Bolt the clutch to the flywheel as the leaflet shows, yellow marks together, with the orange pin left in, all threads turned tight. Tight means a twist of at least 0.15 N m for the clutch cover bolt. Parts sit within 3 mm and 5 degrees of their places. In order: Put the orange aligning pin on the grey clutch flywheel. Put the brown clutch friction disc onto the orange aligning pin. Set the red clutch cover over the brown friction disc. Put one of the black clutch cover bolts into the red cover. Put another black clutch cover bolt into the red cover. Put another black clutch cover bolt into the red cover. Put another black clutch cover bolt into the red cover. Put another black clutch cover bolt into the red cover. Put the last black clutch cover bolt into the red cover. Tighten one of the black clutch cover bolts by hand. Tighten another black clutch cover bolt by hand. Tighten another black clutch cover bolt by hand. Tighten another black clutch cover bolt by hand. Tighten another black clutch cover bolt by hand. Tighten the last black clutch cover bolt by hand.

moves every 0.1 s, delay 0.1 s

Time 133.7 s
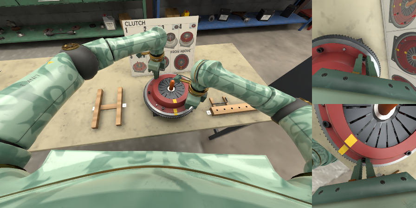C561 R538616311500600500540500592012e604574285 L500615359500600501540499592011e445551311

R498500498500562500495 L502499501500562501495e507503499
R497500498500563500500 L503500501500563501500
R497500498500555500510e500492505 L503500500500555500510
R499500499500512500504 L501499500500513500504
R501499500500467500500 L498499499500467500500
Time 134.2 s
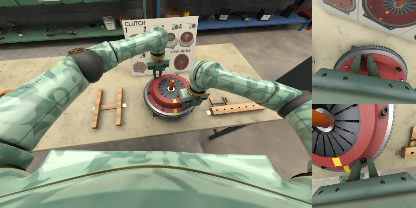C561 R537616311500600500599500512021e604569288 L501616359500600500599500512021e448553310

R503499501500443500500e499510494 L497499498500443500505
R503499501500438499503 L497500498500438499503
R502500502500438499500e496513494 L498499497500438499500e494491503
R501500502500446500492 L498499497500446500492
R500500500500488500500 L499499499500488500500
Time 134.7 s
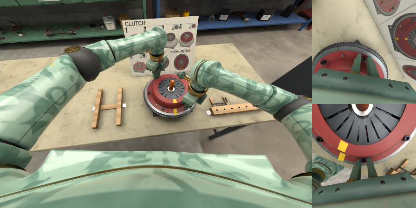C561 R538616311500600500555500584018e604573285 L500616359500600501555499583018e446551311

R499499498501533500487e502494503 L500499500499533500494
R499499498501557500500 L501499501499557501494
R498499498500562500500 L502499502500562501495
R497499498500563500500e501489506 L503499501501563500500
R497499498500555500510 L503499501501555500510
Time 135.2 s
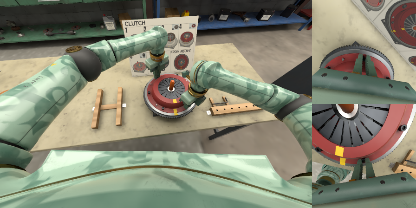C561 R537616311500600500586500551011e604570286 L500616359500600500586500551011e447552310

R499499499500512500504 L501499500500512500504
R501499500500467500500e500506497 L498500499500467500500e497495502
R503500501500443500503 L496500499500443500505
R503500501500442500500e498512494 L496499498500442499500
R502500501500463500500 L498499498500463499500
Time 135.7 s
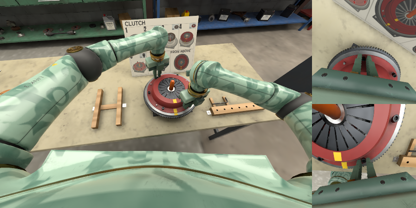C561 R538616311500600500580500560020e604572286 L500616359500600500580500560019e446551311

R500500500500485500500 L500499499500485500500
hold
hold
hold
hold
R501499500500476499500 L499500498500476500500
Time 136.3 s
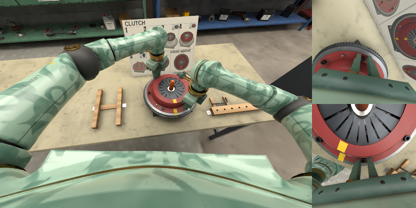C561 R538616311500600500564500577020e604573285 L500615359500600500564500577019e446551311

R501499500500459499490 L498500497500459500491
R500500499500488500500e499503498 L499499499500489500500
R499500498501533500489 L500499501500533500488
R498500497501557500500e502491504 L501499501500557500500
R497500497500562500500 L502499501500562500500
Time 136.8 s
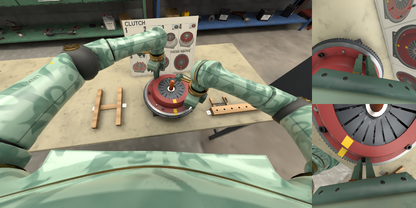C561 R538616311500600500556500583011e604573285 L500616359500600500556500583011e446551311

R497500498500562501500e501491505 L503499501500563501500
R497500498500554501510 L503499500500555500504
R499500499500512500504 L501499500500512500500e500498500
R501499500500467500500 L498499499500467500505
R502499501500442500500e499511493 L496499499500443500500
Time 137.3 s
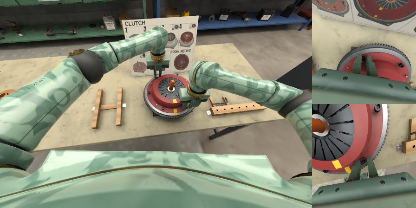C561 R537616310501600500598499521015e605569287 L501615359500600500598500521020e448552310

R503499502500438500503 L497500498500438500500
R502500502500438500500e497513494 L498500497500438500500
R502500502500446499494 L498499496500446500490
R500500500500488499500 L499499499500488500500
R499499498500533500488e501494502 L501499501500533500482
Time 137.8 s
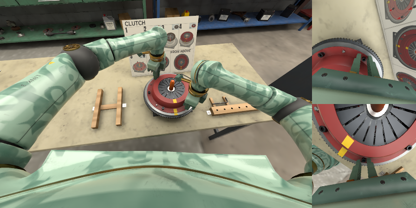C561 R538616311500600500539500592012e604574285 L499615358500600500539500592018e445551311

R498499497501557500500 L502500501500557500500
R498499497500563500500e502490505 L502500501500563500500e506503499
R497499498500562501500 L503500501500564500500
R497499498500554501510 L503500500500555500510
R499499499500512500504 L501500499500513500503
